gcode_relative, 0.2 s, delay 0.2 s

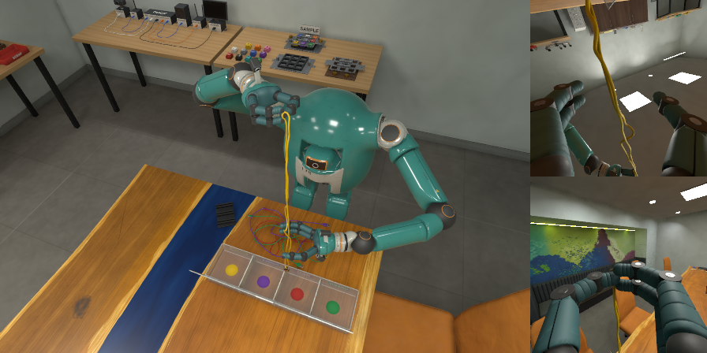R 553 -2 1592, 69 70 17, 71 -70 0, 0, tips 0 -7 130, 12 1 131, -12 2 131. L 564 10 1129, 37 -93 8, 89 38 27, 98, tips 0 58 145, 12 -57 147, -12 -57 146. Base. Camera 1056 182 2017, -60 -28 -75, -37 93 -4

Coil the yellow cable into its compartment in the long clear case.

T1 G91 G1 X0.6 Y-0.3 Z-0.6
T2 G91 G1 X3.8 Y-9.1 Z0.7 A1.1 B-2.8 C0.4 S97.9
